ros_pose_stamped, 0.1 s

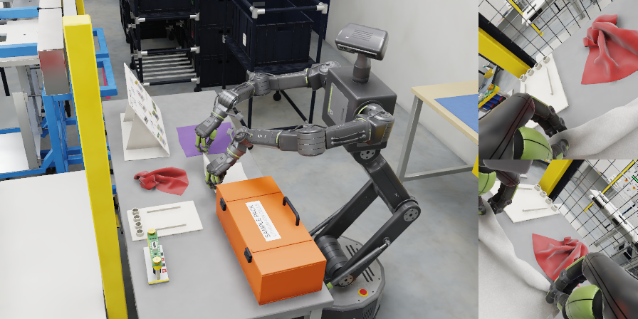R 607 -99 94, 6 2 -100, 91 42 6, 0, tips 16 56 119, 24 47 122, 6 58 127, -10 43 56, -22 42 51. L 609 105 66, 1 5 -100, -99 -16 -2, 0, tips 17 -43 122, 24 -58 125, 7 -56 124, -10 -43 56, -22 -42 51. Base. Camera 965 1687 1257, -22 -80 -55, -97 25 3
right_pose: {position: {x: 0.6067, y: -0.0993, z: 0.0939}, orientation: {x: 0.540, y: 0.841, z: 0.024, w: 0.020}}
right_gripper: {position: 0.0000}
right_thumb: {thumb_x: 0.0161, thumb_y: 0.0559, thumb_z: 0.1189}
right_index: {index_x: 0.0236, index_y: 0.0474, index_z: 0.1224}
right_middle: {middle_x: 0.0056, middle_y: 0.0583, middle_z: 0.1266}
right_ring: {ring_x: -0.0098, ring_y: 0.0427, ring_z: 0.0557}
right_little: {little_x: -0.0219, little_y: 0.0419, little_z: 0.0508}
left_pose: {position: {x: 0.6089, y: 0.1053, z: 0.0658}, orientation: {x: -0.760, y: 0.649, z: 0.012, w: 0.024}}
left_gripper: {position: 0.0000}
left_thumb: {thumb_x: 0.0168, thumb_y: -0.0427, thumb_z: 0.1218}
left_index: {index_x: 0.0236, index_y: -0.0581, index_z: 0.1246}
left_middle: {middle_x: 0.0065, middle_y: -0.0563, middle_z: 0.1240}
left_ring: {ring_x: -0.0104, ring_y: -0.0431, ring_z: 0.0557}
left_little: {little_x: -0.0220, little_y: -0.0423, little_z: 0.0511}
base: {forward: 0.0000, left: 0.0000, turn_left: 0.000}

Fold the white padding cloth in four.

right_pose: {position: {x: 0.5971, y: -0.0992, z: 0.1006}, orientation: {x: 0.540, y: 0.841, z: 0.027, w: 0.023}}
right_thumb: {thumb_x: 0.0207, thumb_y: 0.0790, thumb_z: 0.1019}
right_index: {index_x: 0.0195, index_y: 0.0365, index_z: 0.1165}
right_middle: {middle_x: 0.0043, middle_y: 0.0347, middle_z: 0.1130}
right_ring: {ring_x: -0.0102, ring_y: 0.0423, ring_z: 0.0560}
right_little: {little_x: -0.0215, little_y: 0.0417, little_z: 0.0512}
left_pose: {position: {x: 0.6002, y: 0.1055, z: 0.0750}, orientation: {x: -0.758, y: 0.652, z: 0.014, w: 0.030}}
left_thumb: {thumb_x: 0.0172, thumb_y: -0.0540, thumb_z: 0.1174}
left_index: {index_x: 0.0222, index_y: -0.0505, index_z: 0.1218}
left_middle: {middle_x: 0.0060, middle_y: -0.0499, middle_z: 0.1210}
left_ring: {ring_x: -0.0107, ring_y: -0.0435, ring_z: 0.0554}
left_little: {little_x: -0.0214, little_y: -0.0415, little_z: 0.0514}
base: {forward: -0.0001, left: 0.0000, turn_left: 0.000}
